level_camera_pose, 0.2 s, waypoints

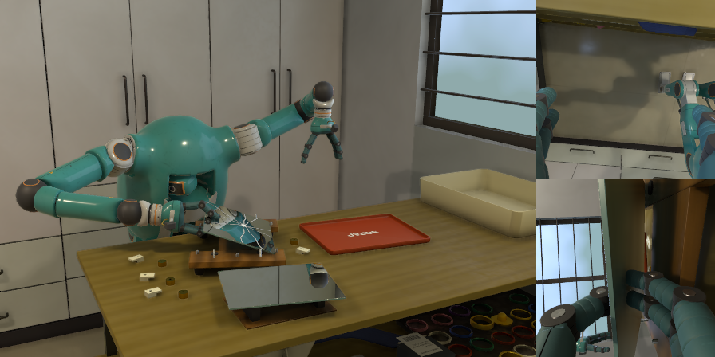R -150 536 1577, 99 11 4, -11 99 -2, 0, tips 0 -9 145, 12 6 146, -12 6 146. L 191 469 2074, 0 100 1, -88 0 -48, 126, tips 0 75 145, 12 -74 147, -12 -74 147. Base. Camera 640, 0 26 97, 100 0 0
R462634644599511504489599498000t500500500i500500500m500500500 L548617769500600501412500452126t500500500i500500500m500500500 B500500500

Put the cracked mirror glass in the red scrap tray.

R463628644600507504493600498000t500527483i500478489m500478489
